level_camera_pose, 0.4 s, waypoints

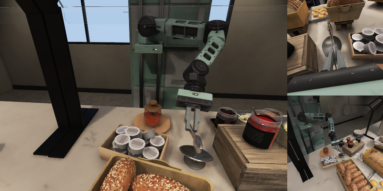R 148 283 378, -22 54 -81, -97 -8 21, 12. Camera 368, 0 42 91, 100 0 0
R537571344478554419403492521012

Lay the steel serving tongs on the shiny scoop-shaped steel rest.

R537574334478554419403492521000
